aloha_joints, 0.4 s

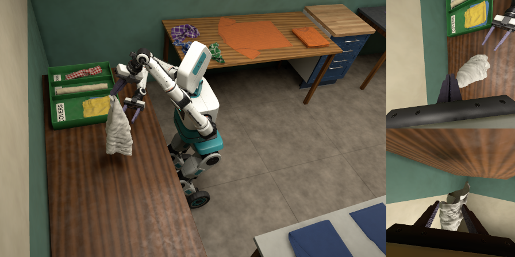R joints 83 63 -100 131 127 16 -49, 470 -24 203, 54 84 0, -84 54 0, 71. L joints 146 -3 -103 16 115 -105 117, 548 106 555, 56 -9 -83, -83 -10 -55, 2. Torso joints 262. Base. Camera 687 1254 1606, -31 -59 -74, -93 34 12
[2.541, -0.053, -1.806, 0.278, 2.004, -1.836, 2.037, 0.01, 1.448, 1.100, -1.750, 2.278, 2.210, 0.273, -0.851, 0.55, 0.262, 0.000, 0.000, 0.000]

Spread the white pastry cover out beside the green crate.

[2.541, -0.052, -1.806, 0.280, 2.004, -1.836, 2.039, 0.01, 1.449, 1.100, -1.751, 2.279, 2.211, 0.273, -0.851, 0.55, 0.262, 0.000, 0.000, 0.000]
